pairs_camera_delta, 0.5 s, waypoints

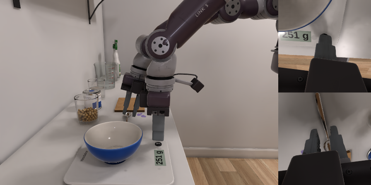R -31 63 640, -26 93 27, -97 -25 -7, 22. L 49 108 482, 0 96 29, 16 -28 95, 0. Camera 285, 0 -96 -28

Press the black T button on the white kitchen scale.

R: position x=-8 y=+30 z=+4 rotation rx=-0.1 ry=+0.1 rz=-0.4 | L: position x=+1 y=+20 z=+5 rotation rx=+0.0 ry=-0.1 rz=+0.1
